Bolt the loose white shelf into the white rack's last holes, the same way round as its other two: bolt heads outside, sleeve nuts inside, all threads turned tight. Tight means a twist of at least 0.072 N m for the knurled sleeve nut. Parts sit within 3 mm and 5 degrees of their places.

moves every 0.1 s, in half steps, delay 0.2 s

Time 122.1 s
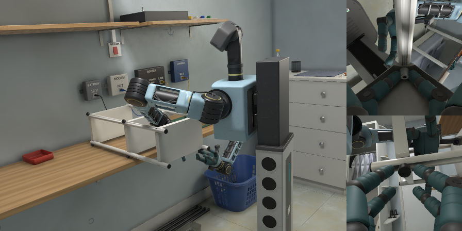C513 R525635631446435447439488578025t518479631i519521631m481521631r481479631e595613690 L517623630575563520548427549112t519592615i519408615m481488630r481513633e464543558

R494490518579614580500
R498488517580614582500
R504486517580614582500
R507484515580614582500
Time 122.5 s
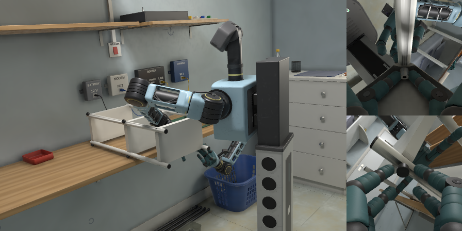C513 R524633634443433452497444583025t518479631i519521631m481521631r481479631e600615687 L517623630575563520548427549112t519592615i519408615m481488630r481513633e464543558

R512482511579614580500
R515482509579614580500
R517484504579614580500
R518486500580614582500e523512468
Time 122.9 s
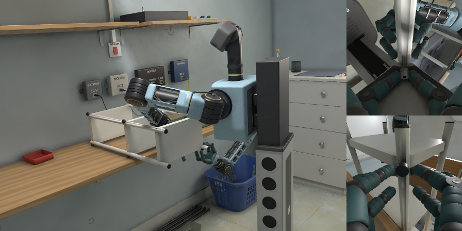C513 R525630637446428456569433526025t518479631i519521631m481521631r481479631e605617683 L517623630575563520548427549112t519592615i519408615m481488630r481513633e464543558

R522488495580614582500e522512467
R522490492580614582500
R521494488578612583500
R521496485578612583500
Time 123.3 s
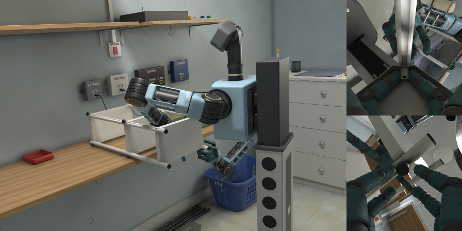C513 R528628636451425456585472455025t518479631i519521631m481521631r481479631e609619678 L517623630575563520548427549112t519592615i519408615m481488630r481513633e464543558

R516500482577614582500
R515504480577614582500
R511508478579614580500
R506510479579614580500e516510453
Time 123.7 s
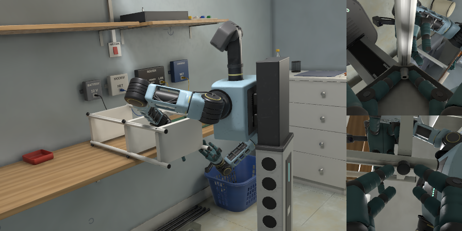C513 R531628634456424451542531415025t518479631i519521631m481521631r481479631e612621671 L517623630575563520548427549112t519592615i519408615m481488630r481513633e464543558

R501512479580614582500
R498514481580614582500
R493514482580614582500
R490514485576608577500
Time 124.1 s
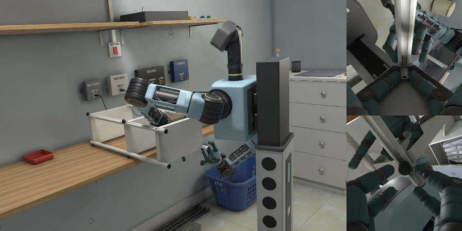C513 R531630631457428446480566428025t518479631i519521631m481521631r481479631e615622663 L517623630575563520548427549112t519592615i519408615m481488630r481513633e464543558

R491510489555580558500
hold
R497502497514520514500
hold
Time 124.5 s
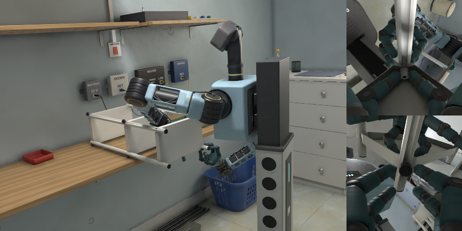C513 R530632629454431444431568473025t518479631i519521631m481521631r481479631e615624655 L517623630575563520548427549112t519592615i519408615m481488630r481513633e464543558

hold
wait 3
L500500500
hold
hold
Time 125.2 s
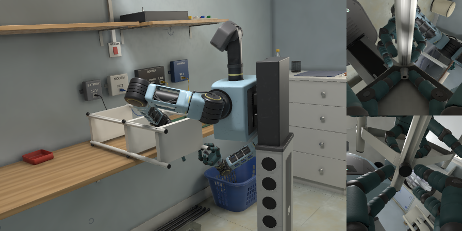C513 R529632629454432443430567476025t518479631i519521631m481521631r481479631e615624655 L517623630575563520548427549112t519592615i519408615m481488630r481513633e464543558

hold
Rt500504500i500495500m500495500r500505500 L500500500m500502501
R500500500i500491500 Lm500504501
R500500500500498500500t500504500i500496500m500495500r500505500 Lm500504501
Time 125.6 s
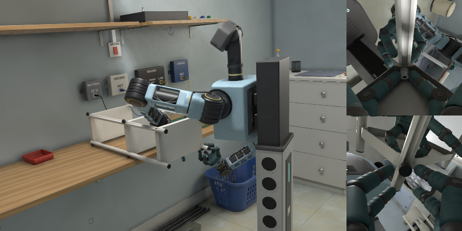C513 R529632629454432443430567476021t518481631i519519631m481519631r481481631e615624655 L517623630575563520548427549112t519592615i519408615m481487631r481513633e464543558

R500500500496494498500t500504500i500496500m500495500r500505500 L498500501m500504500
R504494502477466478500t500504500i500501500m500495500r500505500 Lm500506499
R508490506454434453500t500503499i500494498m500495498r500505498 L500500500m500507497
R510484510435406434500t500507497i500486495m500488495r500512495
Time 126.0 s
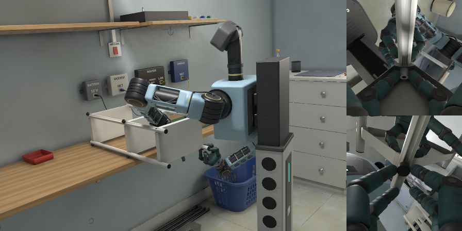C513 R529632629455431443432568472015t518484631i519516631m481514631r481486631e615624655 L517623630575563520548427549112t519592615i519408615m481487633r481513633e464543558

R509484514427392423500t500512494i500478490m500482490r500518490
R506484516423388421500t500513494i500478490m500483491r500517491
R502486519423386418500t500514494i500477489m500486493r500514493e485488561
R498488520422386417500e484486560
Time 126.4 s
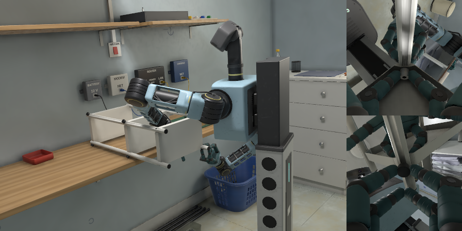C513 R531629631458426447494560420012t518486630i519514631m481506627r481494627e614623663 L517623630575563520548427549112t519592615i519408615m481488632r481513633e464543558

R495490519422386417500e482486556
R490494519422386417500e479486551
R488498517421388420500e477488547
R484502515421386420500
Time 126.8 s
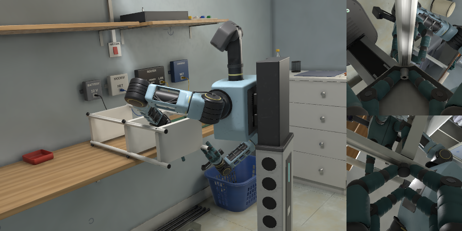C513 R530628634455424453562512422011t518486630i519513631m481505628r481494628e611621672 L517623630575563520548427549112t519592615i519408615m481488632r481513633e464543558

R482504512421386420500
R481508508423386418500
R481510505423386418500
R483512501423386418500
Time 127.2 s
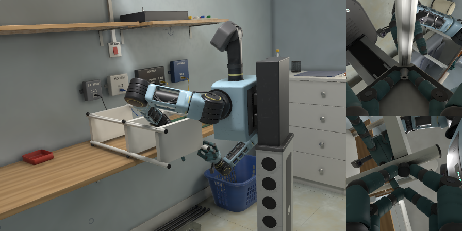C513 R527629636450425457587455477011t518486630i519513631m481505628r481494628e608619678 L517623630575563520548427549112t519592615i519408615m481488632r481513633e464543558

R483514496422386417500
R488516492420386418500
R490516488420386418500
R493516485421386420500
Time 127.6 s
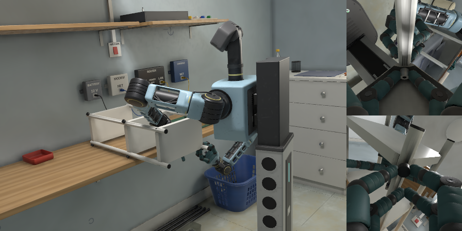C513 R524631636445429456552429548011t518486630i519513631m481505628r481494628e604617683 L517623630575563520548427549112t519592615i519408615m481488632r481513633e464543558

R496516483423386418500
R502514480423386418500
R506512479423386418500
R509508480421386420500e462484526
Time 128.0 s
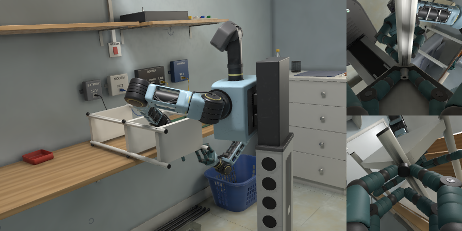C513 R523633633444434451482452586011t518486630i519513631m481505628r481494628e599615688 L517623630575563520548427549112t519592615i519408615m481488632r481513633e464543558

R515506480421386420500
R517502483421386420500
R520498484423386418500
R521494488423386418500
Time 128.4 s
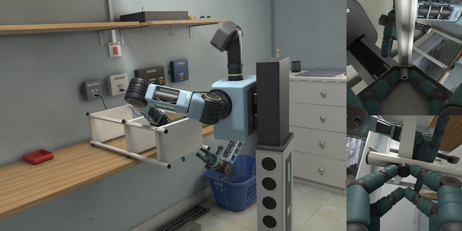C513 R524634631446435446429500571011t518486630i519513631m481505628r481494628e594613691 L517623630575563520548427549112t519592615i519408615m481488632r481513633e464543558

R522492489423386418500
R522488495421386420500
R520488499424390423500
R516490500443418443500
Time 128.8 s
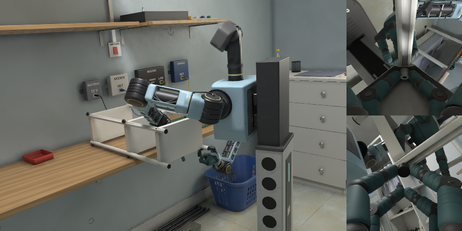C513 R528633629451434443416553509011t518486630i519513631m481505628r481494628e589611694 L517623630575563520548427549112t519592615i519408615m481488632r481513633e464543558

hold
hold
hold
hold
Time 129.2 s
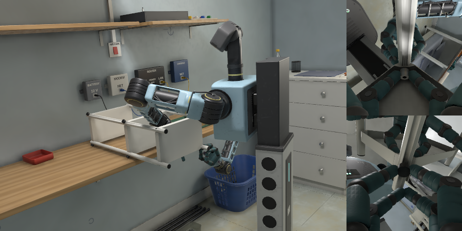C513 R529632629455431444436569467011t518486630i519513631m481505628r481494628e586610695 L517623630575563520548427549112t519592615i519408615m481488632r481513633e464543558

R501500502500500500500
hold
hold
R503500500t500510496i500482492m500490495r500510495
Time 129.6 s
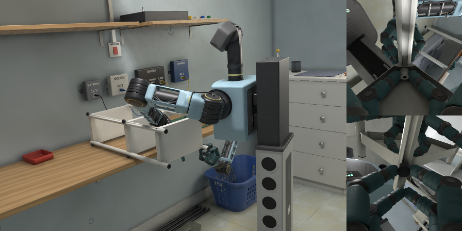C513 R529632629455431443436569466011t518486630i519513631m481505628r481494628e586610695 L517623630575563520548427549112t519592615i519408615m481488632r481513633e464543558

Rt500503499i500494498m500497499r500503499
Rt500499500i500501500m500501500r500499500
Rt500497500i500503500m500503500r500497500
Rt500495500i500505500m500505500r500495500
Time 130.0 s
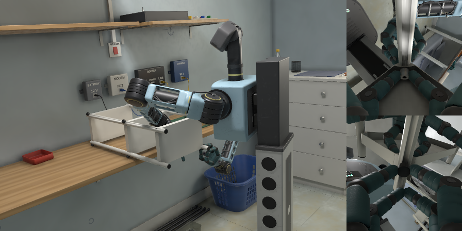C513 R529632629455431443436569466014t518484630i519515631m481507628r481493628e586610695 L517623630575563520548427549112t519592615i519408615m481488632r481513633e464543558

hold
Rt500499500i500503500m500507501r500494501
Rt500500501i500502500m500508502r500493502
R499500498504506505500m500508502r500492502
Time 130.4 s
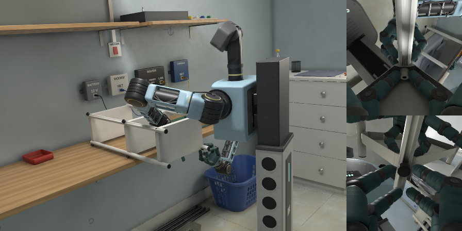C513 R530632629455431444436569466023t518480630i519519631m481511629r481489629e586610695 L517623630575563520548427549112t519592615i519408615m481488632r481513633e464543558

R496506498522532523500t500499501i500501500
R493512498545562546500t500499500i500501500m500504501r500495501
R490514500562588563500e522508492
R484512503570602572500
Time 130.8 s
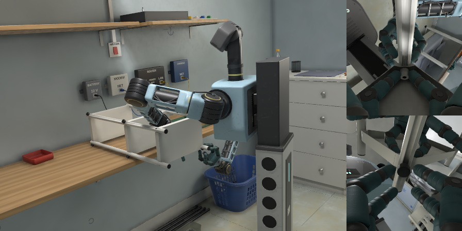C513 R529633629454432443423563488024t518480631i519520631m481519631r481481630e587610694 L517623630575563520548427549112t519592615i519408615m481488632r481513633e464543558

R482510507573606577500
R482508507575608578500
R483504511576608577500
R485500513576608577500
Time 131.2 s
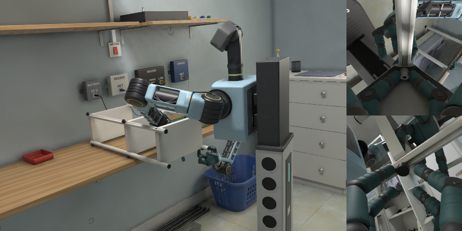C513 R526635630449435444417521552025t518479631i519521631m481520631r481480631e591612692 L517623630575563520548427549112t519592615i519408615m481488632r481513633e464543558

R487496516575608576500
R488494517575608578500
R494492518575608578500
R497490518575610578500
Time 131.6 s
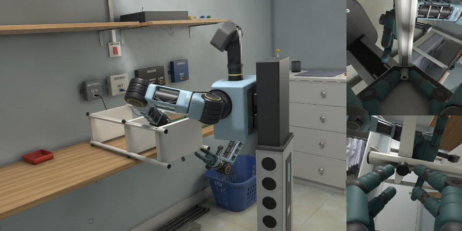C513 R524634633445434449462466586025t518479631i519521631m481520631r481480631e597614690 L517623630575563520548427549112t519592615i519408615m481488632r481513633e464543558

R501488517573610577500
R504486515573610577500e526510478
R509484514575608576500
R512484511576608577500
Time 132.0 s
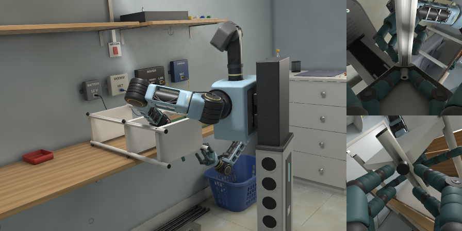C513 R523633635444431454522434572025t518479631i519521631m481520631r481480631e601616686 L517623630575563520548427549112t519592615i519408615m481488632r481513633e464543558

R514484507576608577500
R517484504575608578500
R520486499575608578500
R520488496575608578500
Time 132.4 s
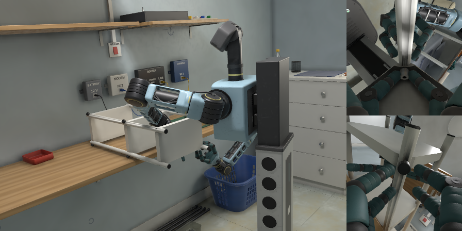C513 R525630637447427456576437514025t518479631i519521631m481520631r481480631e605617682 L517623630575563520548427549112t519592615i519408615m481488632r481513633e464543558

R521492491575610578500
R520494489575610578500
R519498485573608577500
R517500483573608577500
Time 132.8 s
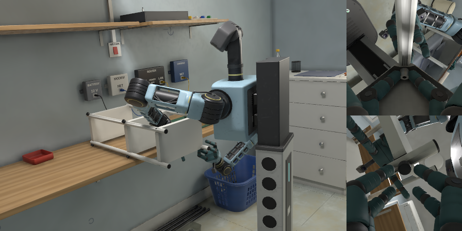C513 R528629636453424455583480447025t518479631i519521631m481520631r481480631e609619676 L517623630575563520548427549112t519592615i519408615m481488632r481513633e464543558

R515502480575608578500e517510460
R512506480575608578500
R506508479575608578500
R502512480575608578500
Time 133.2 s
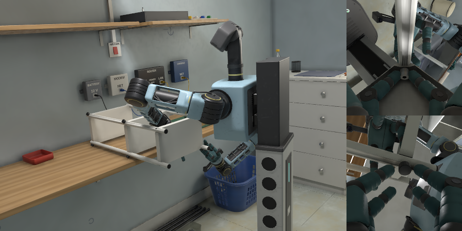C513 R531629633457424451537535414025t518479631i519521631m481520631r481480631e612621670 L517623630575563520548427549112t519592615i519408615m481488632r481513633e464543558

R498514481575608578500
R496514483576608577500
R490514485573608577500
R489512486571604574500
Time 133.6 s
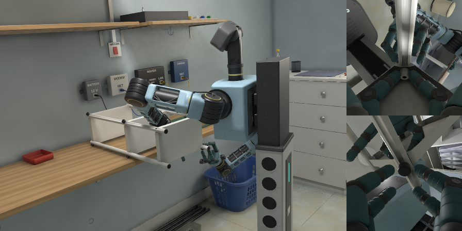C513 R531631630457429445461570440025t518479631i519521631m481520631r481480631e614623661 L517623630575563520548427549112t519592615i519408615m481488632r481513633e464543558

R490508490553576555500
R493504495531546531500
hold
hold
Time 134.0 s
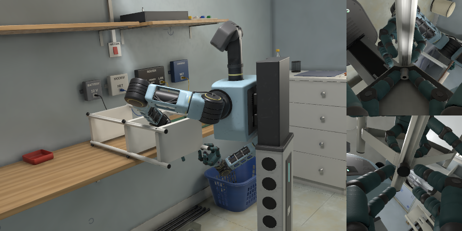C513 R529633629454432443426565483025t518479631i519521631m481520631r481480631e615624654 L517623630575563520548427549112t519592615i519408615m481488632r481513633e464543558

hold
hold
Rt500505500i500495500m500496500r500504500
R503500497501500502500
Rt500505500i500495500m500496500r500504500
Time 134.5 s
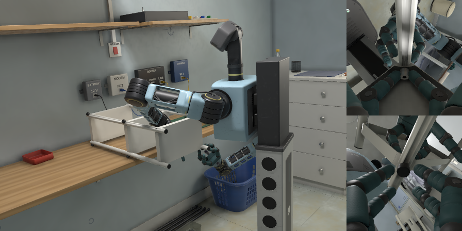C513 R529633629454432443425564484021t518482631i519519631m481519631r481481631e615624653 L517623630575563520548427549112t519592615i519408615m481488632r481513633e464543558

R504500499497494497500t500505500i500495500m500496500r500504500
R506494501478468477500t500501500i500495500m500496500r500504500e500496526
R508490504458438455500i500499500m500496501r500504501
R511486507438412437500t500504498i500495498m500497499r500503499
